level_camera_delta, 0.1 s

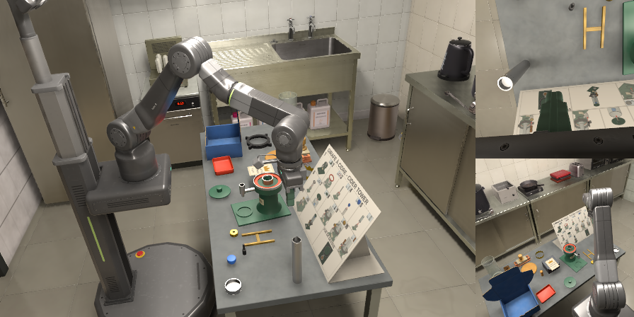R 94 715 913, 0 100 0, -14 0 99, 0. Base. Camera 952, -4 52 85, 100 8 0

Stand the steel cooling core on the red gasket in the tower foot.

hold
